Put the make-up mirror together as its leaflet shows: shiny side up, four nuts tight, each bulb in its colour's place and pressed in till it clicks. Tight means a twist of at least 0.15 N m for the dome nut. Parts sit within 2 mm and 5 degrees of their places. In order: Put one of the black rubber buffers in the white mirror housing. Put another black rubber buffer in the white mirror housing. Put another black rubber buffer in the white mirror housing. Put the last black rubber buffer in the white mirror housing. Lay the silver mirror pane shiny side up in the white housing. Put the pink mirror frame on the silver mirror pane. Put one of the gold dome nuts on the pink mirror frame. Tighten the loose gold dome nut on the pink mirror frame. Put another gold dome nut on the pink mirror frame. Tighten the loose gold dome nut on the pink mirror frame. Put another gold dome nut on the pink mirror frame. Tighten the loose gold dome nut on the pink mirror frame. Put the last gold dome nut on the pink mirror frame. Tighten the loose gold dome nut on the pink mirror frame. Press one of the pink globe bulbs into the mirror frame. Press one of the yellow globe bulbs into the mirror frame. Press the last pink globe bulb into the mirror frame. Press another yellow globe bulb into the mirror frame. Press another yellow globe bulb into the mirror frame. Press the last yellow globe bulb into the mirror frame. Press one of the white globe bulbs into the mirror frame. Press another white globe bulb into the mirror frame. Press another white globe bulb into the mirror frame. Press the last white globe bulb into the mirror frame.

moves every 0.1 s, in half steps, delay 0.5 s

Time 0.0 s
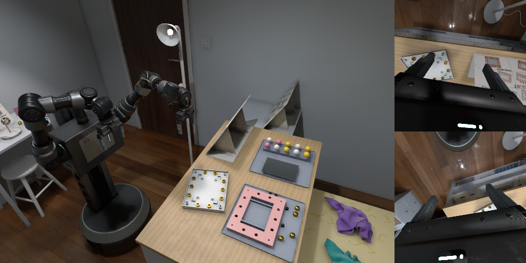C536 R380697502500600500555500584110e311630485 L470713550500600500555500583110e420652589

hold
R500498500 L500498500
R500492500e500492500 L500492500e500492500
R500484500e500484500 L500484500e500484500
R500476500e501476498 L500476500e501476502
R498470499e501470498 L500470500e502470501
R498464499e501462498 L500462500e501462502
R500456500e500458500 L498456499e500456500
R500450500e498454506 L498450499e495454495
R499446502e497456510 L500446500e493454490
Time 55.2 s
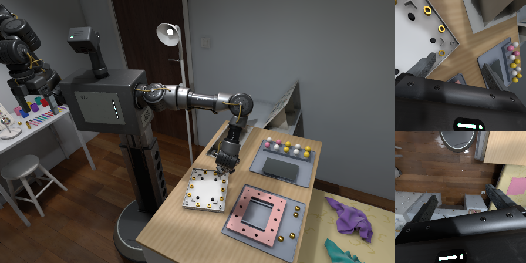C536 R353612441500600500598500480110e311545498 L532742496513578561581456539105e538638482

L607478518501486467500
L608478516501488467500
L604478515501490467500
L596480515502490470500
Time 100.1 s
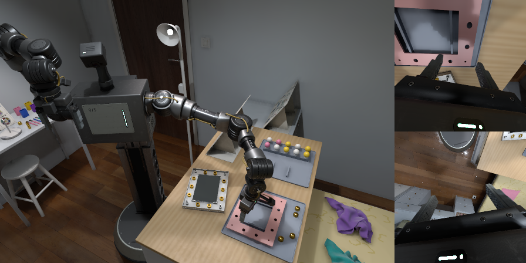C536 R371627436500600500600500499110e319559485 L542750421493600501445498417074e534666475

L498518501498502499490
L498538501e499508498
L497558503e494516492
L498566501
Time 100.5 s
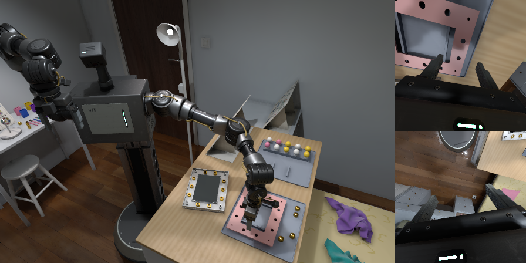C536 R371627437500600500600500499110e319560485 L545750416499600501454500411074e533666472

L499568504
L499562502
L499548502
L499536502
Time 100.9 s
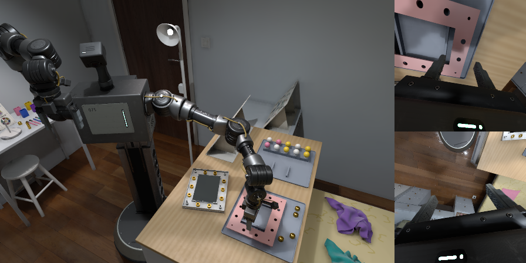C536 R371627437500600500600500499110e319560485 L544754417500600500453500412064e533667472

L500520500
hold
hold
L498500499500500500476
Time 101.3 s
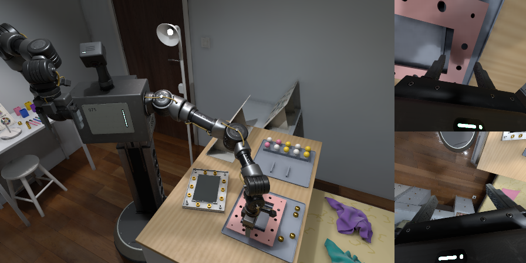C536 R371627437500600500600500499110e319559484 L544769417499600500453500412064e529674469

hold
hold
hold
L500500500
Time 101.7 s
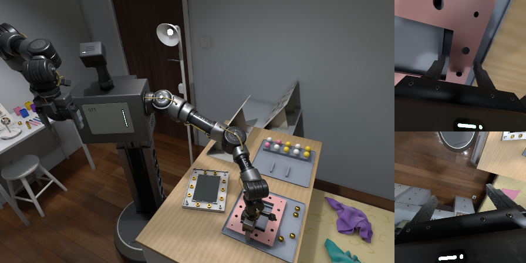C536 R371627437500600500600500499110e319559484 L544772417500600500453500412064e529676469

hold
hold
L500478500
L498454501
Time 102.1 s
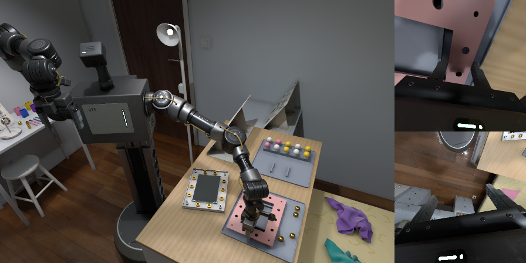C536 R371627437500600500600500499110e319559485 L544772417500600500453500412050e529676469

L490428507
L471416515502498499500
L443428525502492499500
L419456535502488501500
L407480542502486501500
L404490543502486501500e510488517
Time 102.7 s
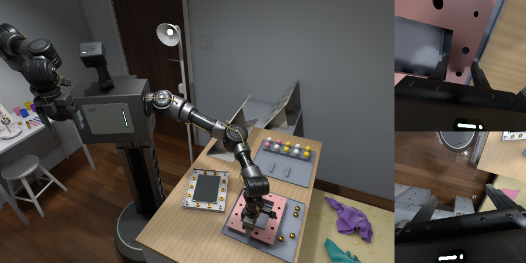C536 R371627436500600500600500499110e319559485 L543765417499600499453499412050e532672472

L402496543502486501500e505488505
L401496542502486501500e501494498
L402496545502486501500e496498491
L402498545504488501500e493494479
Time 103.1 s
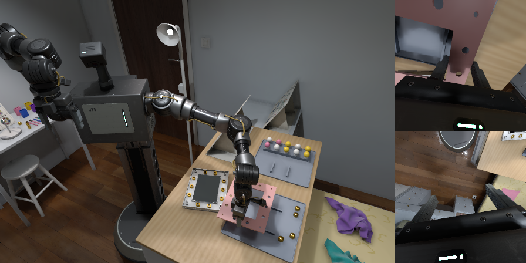C536 R371627437500600500600500499110e319559485 L531754422500600499459499409050e536667478

L405500542504488501500e488500470
L412502537502488499500e486500463
L429504532502490501500e484494462
L450504523504494501500e485496466
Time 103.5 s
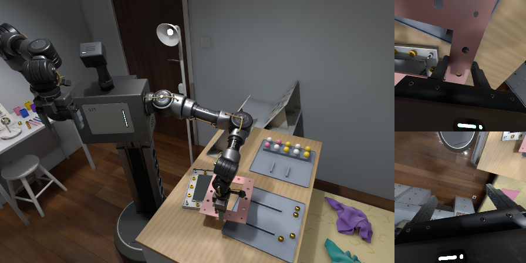C536 R371627437500600500600500499110e319560485 L511754431500600499470499405050e537665482

L473502513e490498478
L490500505
hold
hold
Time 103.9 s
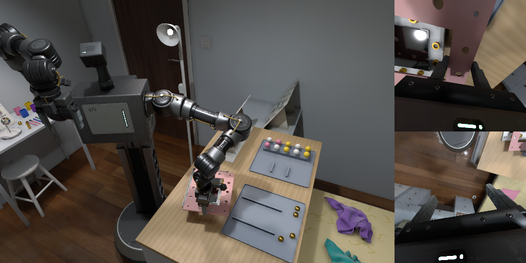C536 R371627436500600500600500499110e319560485 L491754440500600498480498402050e535664476

L503502520502500499500
L506508539
L510514559504500499500
L514518568
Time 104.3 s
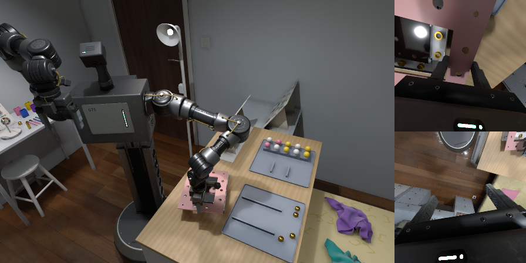C536 R371627437500600500600500499110e319559484 L487754441499600499481499402050e534664474

L513524564505500497500
L509530548
L503532526504500499500
L501530511
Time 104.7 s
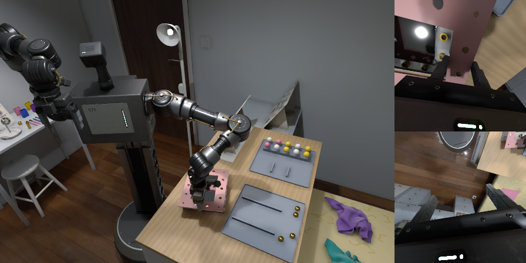C536 R371627436500600500600500499110e319559484 L488756446500600499481499402050e535664476

L499520502
L499510502
L499504502
L499504502
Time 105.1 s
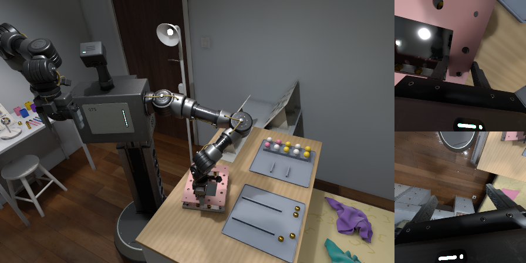C536 R371627437500600500600500499110e319559484 L491762458501600501481501402050e538665483

L499506502
L500508500
L500510500
L499510502
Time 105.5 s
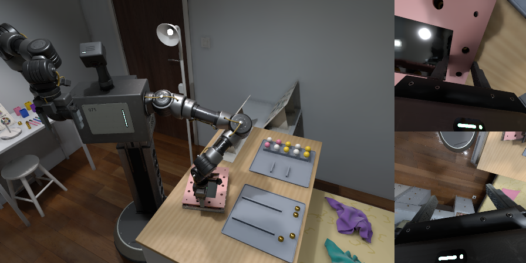C536 R371627437500600500600500499110e319559484 L491766459501600501481501402050e537667483

L499512502
L499512502
L500508500
L500506500
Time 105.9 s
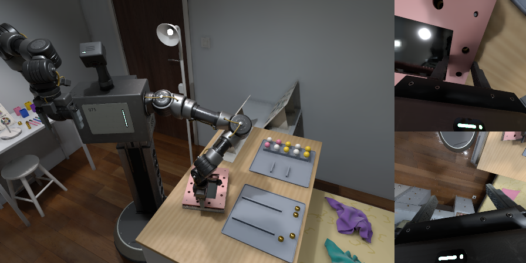C536 R371627437500600500600500499110e319559484 L491768459501600502481502402050e537668483

hold
hold
hold
L499502502500500500514
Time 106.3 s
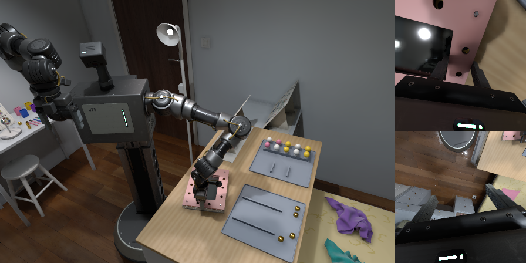C536 R371627437500600500600500499110e319559484 L491771459501600501481501402050e537670483

L499502502500500500512
L501502502502500499500
L501502502
L500498500
L500476500
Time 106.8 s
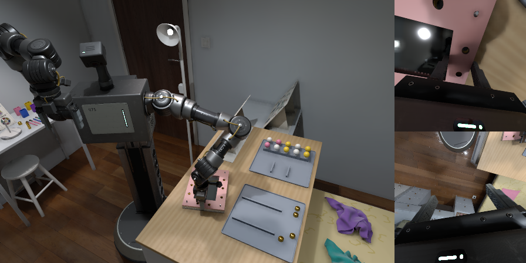C536 R371627437500600500600500499110e319559484 L491771459500600501481501402050e537670483

L502450499500500500472
L523428494501498498500
L544422490500498494500
L575442484501496490500
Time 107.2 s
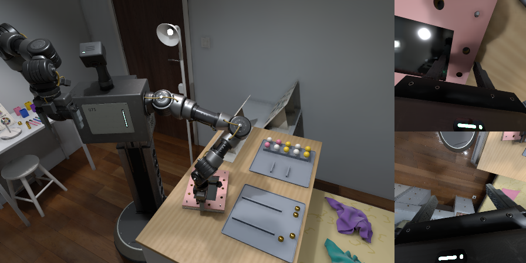C536 R371627437500600500600500499110e319559484 L491771459501600502481502402062e537670483

L600470479500496485500
L615486475501494484500
L617490475501496484500
L616494479501496484500
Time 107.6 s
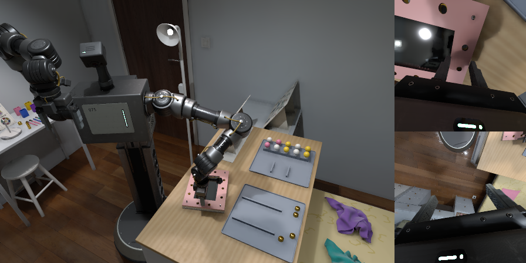C536 R371627437500600500600500499110e319559484 L494760458502600501482502402034e539663487

L618496482499494483500
L617500483499494481500
L619500484499494481500
L616502485497496480500
